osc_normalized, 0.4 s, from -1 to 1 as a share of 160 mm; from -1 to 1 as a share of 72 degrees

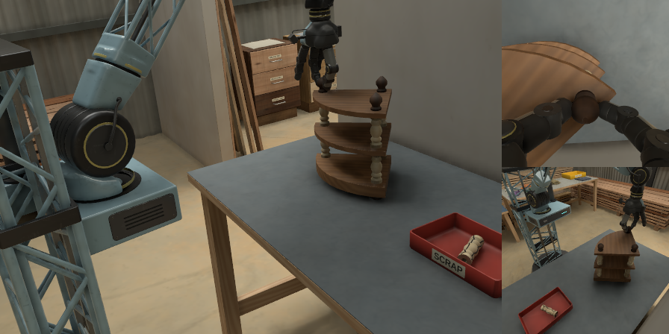R 797 132 292, 0 0 -100, 24 97 0, 25, tips 0 -26 175, 30 106 171, 0 23 177, -30 106 171. Base. Camera -215 -1014 684, 49 78 -39, 82 -57 -10

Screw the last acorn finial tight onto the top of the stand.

[0.001, 0.000, -0.007, 0.001, 0.001, -0.001, 0.87, 0.000, 0.000, 0.000, 0.000, -0.024, 0.014, 0.000, 0.000, 0.000, 0.000, -0.044, 0.027, 0.000, 0.000, 0.000]
